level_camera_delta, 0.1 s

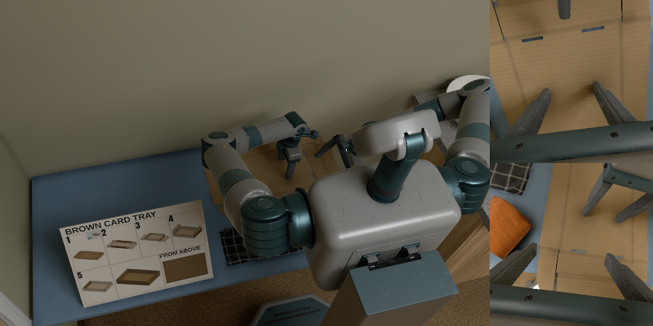R 349 1485 1010, -49 87 0, -25 -14 96, 128. L 211 1529 1055, 0 100 1, 26 1 -97, 80. Base. Camera 1550, 3 82 57, 100 -4 0

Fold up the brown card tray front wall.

R529507502501500500501 L517500504500500500500 B500500500
